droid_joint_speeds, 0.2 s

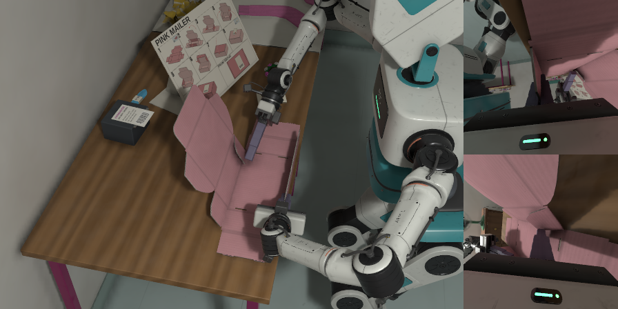R joints 95 51 -121 112 -76 13 55, 481 -60 28, 31 73 -61, -8 -62 -78, 0. L joints 87 64 -117 105 -20 48 73, 369 114 41, -13 -89 -43, 99 -14 1, 3. Torso joints 252. Base. Camera 438 1169 1247, 6 -71 -70, -100 -8 0

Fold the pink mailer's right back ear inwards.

[-0.07, 0.35, 0.05, 0.39, 0.09, 0.14, -0.24, 1.00, 0.00, 0.00, 0.00, 0.00, 0.00, 0.00, 0.00, 1.00, 0.000, 0.000, 0.000, 0.00]
